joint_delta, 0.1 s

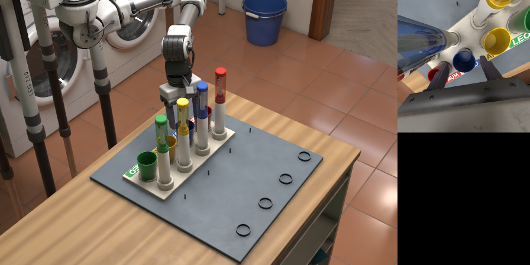R joints -70 96 84 134 88 84 135, 613 1 114, 15 -5 -99, -35 -94 0, 71. Torso joints 667. Base. Camera 1380 -975 1151, -45 61 -66, 81 59 -1

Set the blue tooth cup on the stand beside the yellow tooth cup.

R494532424488424532508500 B500500500
